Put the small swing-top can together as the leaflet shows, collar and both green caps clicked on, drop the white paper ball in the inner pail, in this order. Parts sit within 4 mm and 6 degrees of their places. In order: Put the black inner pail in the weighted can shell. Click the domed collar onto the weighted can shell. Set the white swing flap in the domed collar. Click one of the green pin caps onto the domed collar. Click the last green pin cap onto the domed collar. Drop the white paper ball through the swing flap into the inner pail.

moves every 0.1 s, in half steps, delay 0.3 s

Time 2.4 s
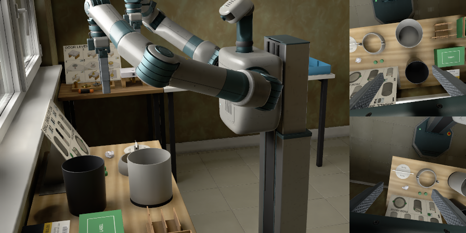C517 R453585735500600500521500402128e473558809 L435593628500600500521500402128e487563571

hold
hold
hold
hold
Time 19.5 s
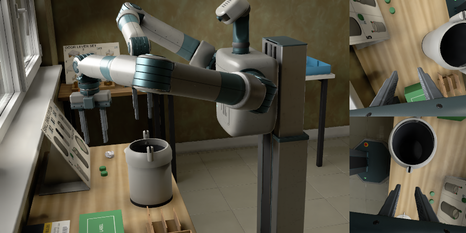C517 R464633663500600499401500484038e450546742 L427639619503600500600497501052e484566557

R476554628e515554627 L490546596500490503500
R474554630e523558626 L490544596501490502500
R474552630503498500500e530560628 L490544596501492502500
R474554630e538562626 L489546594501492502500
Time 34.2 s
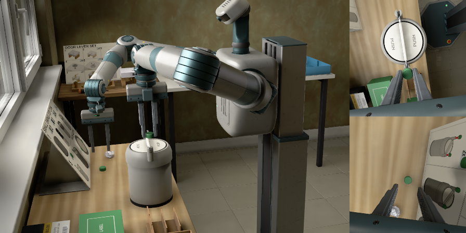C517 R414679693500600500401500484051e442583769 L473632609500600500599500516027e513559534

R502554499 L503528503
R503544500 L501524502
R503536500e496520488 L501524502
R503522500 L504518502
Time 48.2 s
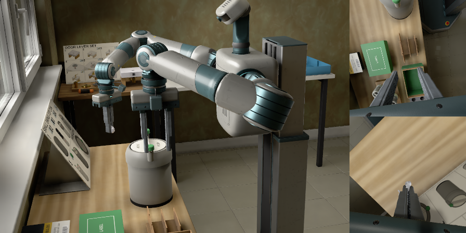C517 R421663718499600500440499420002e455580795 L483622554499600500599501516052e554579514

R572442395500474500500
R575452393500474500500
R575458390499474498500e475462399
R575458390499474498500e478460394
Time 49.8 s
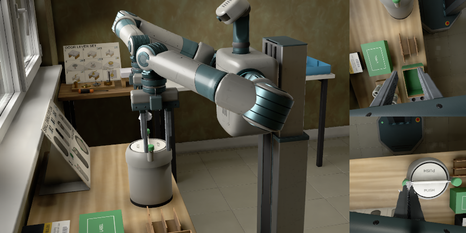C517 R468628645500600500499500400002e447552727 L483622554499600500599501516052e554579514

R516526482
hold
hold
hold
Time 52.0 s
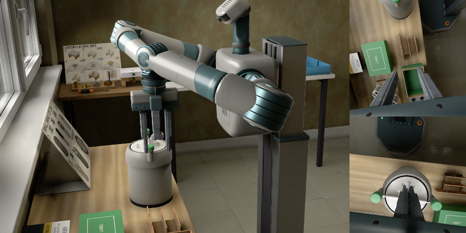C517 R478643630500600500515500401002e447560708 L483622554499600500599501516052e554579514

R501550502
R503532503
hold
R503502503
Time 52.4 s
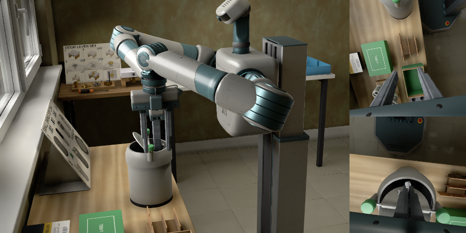C517 R478653630500600500515500401002e446565706 L483622554499600500599501516052e554578514

hold
hold
hold
R501498502500498500529
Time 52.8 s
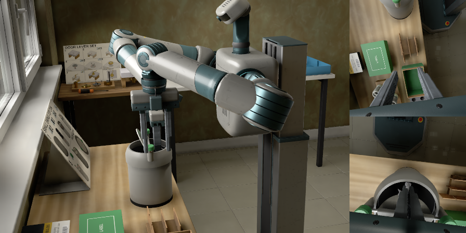C517 R478657630500600500515500401002e445568706 L483622554499600500599501516052e554578514

hold
hold
hold
hold
hold
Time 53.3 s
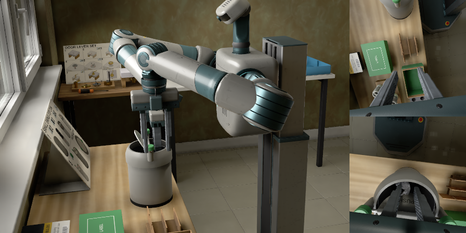C517 R478657630500600500516500401031e445568706 L483622554499600500599501516052e554578514

hold
hold
hold
hold
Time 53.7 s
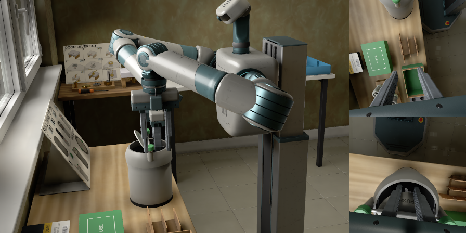C517 R478657630500600500516500401031e445568705 L483622554499600500599501516052e554578514

hold
hold
hold
R501478502
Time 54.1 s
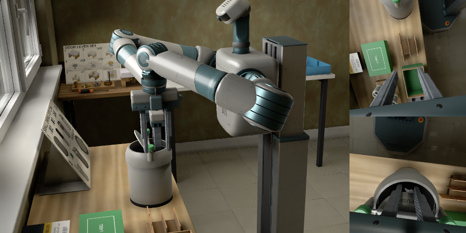C517 R478657630500600500516500401031e445568705 L483622554499600500599501516052e554578514

R501458502
R501446502
R503452503
R503464503
R503474503
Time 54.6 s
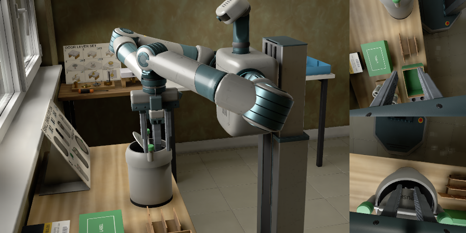C517 R478654630500600500516500401031e445567706 L483622554499600500599501516052e554578514

R501478502
R501476502
R501460502
R501438507e512466511
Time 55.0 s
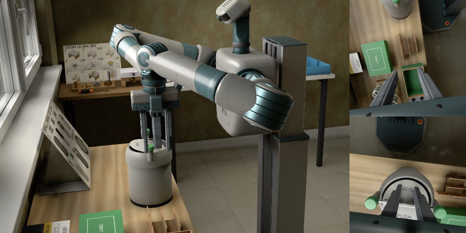C517 R478648630500600500516500401031e446563707 L483622554499600500599501516052e554578514

R498416523e512452531
R494404546
R486420581
R482444608
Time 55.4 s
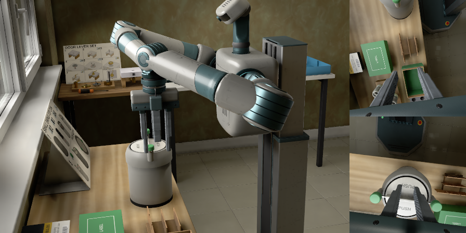C517 R478640630500600500516500401031e447560708 L483622554499600500599501516052e554579514

R477468627e489488625
R478476634
R478478634
R478480634
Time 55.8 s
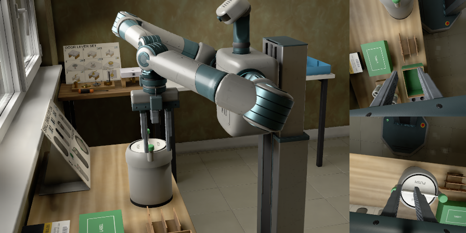C517 R475628644500600499516499401031e448552721 L483622554499600500599501516052e554579514

R478480631e510508636
R479482626e518508630
R483484606
R489488581
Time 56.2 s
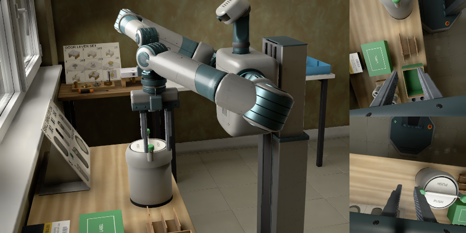C517 R471624666500600499516499401031e447552745 L483622554499600500599501516052e554579514

R495492548
R498496523
hold
hold
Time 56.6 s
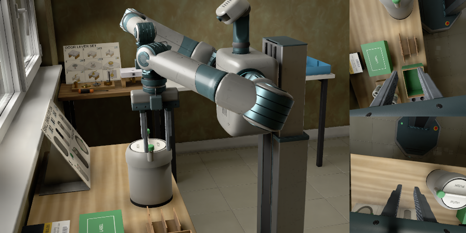C517 R468622683500600499516499401031e450553765 L483622554499600500599501516052e554579514

hold
hold
hold
hold
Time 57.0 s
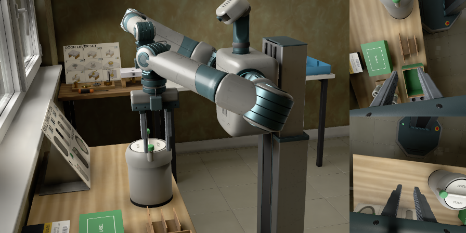C517 R468622684500600500516500401031e451554767 L483622554499600500599501516052e554579514

hold
hold
hold
hold
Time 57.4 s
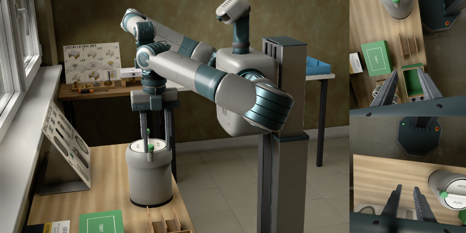C517 R468622684500600500516500401031e451554767 L483622554499600500599501516052e554579514

hold
hold
hold
hold
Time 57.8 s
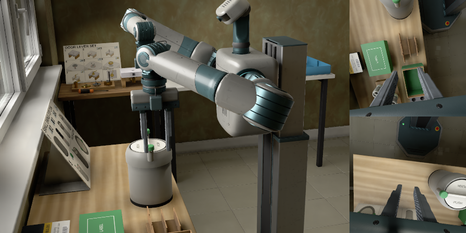C517 R468622684500600500516500401031e451554767 L483622554499600500599501516052e554579514

done
